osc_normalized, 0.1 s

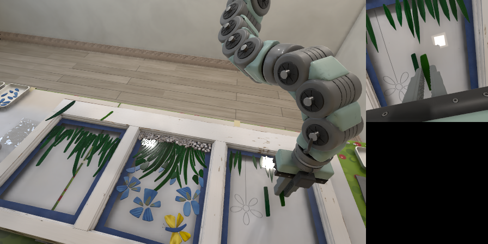R 592 230 74, -2 0 -100, -2 100 0, 14. Base. Camera 920 3 598, -70 -12 -70, -20 98 3

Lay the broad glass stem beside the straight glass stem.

[0.014, 0.036, -0.065, 0.000, 0.000, 0.000, 0.85, 0.000, 0.000, 0.000]
